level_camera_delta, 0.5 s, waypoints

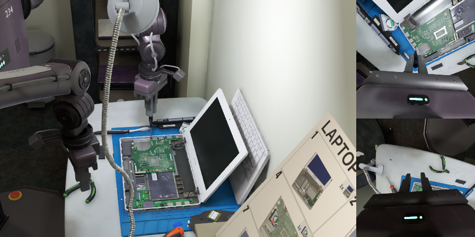R -195 767 788, 0 100 0, -47 0 88, 26. L -50 796 1124, 1 100 0, -47 0 -88, 11. Base. Camera 916, 2 59 81, 100 -4 0

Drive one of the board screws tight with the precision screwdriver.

R500500500 L501507500500548500489 B500500500
